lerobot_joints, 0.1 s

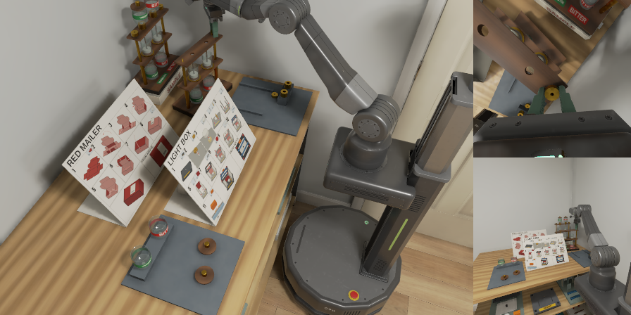R joints 16 61 22 0 97 127, 730 -267 272, -1 -1 -100, 60 -80 0, 26. Torso joints 534. Base. Camera 162 1042 1165, 22 -61 -76, -94 -34 0
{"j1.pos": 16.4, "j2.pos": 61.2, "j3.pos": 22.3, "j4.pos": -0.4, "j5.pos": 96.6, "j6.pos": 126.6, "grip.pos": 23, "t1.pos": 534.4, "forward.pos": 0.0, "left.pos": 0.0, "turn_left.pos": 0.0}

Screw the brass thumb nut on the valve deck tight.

{"j1.pos": 16.4, "j2.pos": 61.3, "j3.pos": 22.1, "j4.pos": -0.3, "j5.pos": 96.6, "j6.pos": 148.3, "grip.pos": 33, "t1.pos": 534.4, "forward.pos": -0.1, "left.pos": 0.0, "turn_left.pos": 0.0}
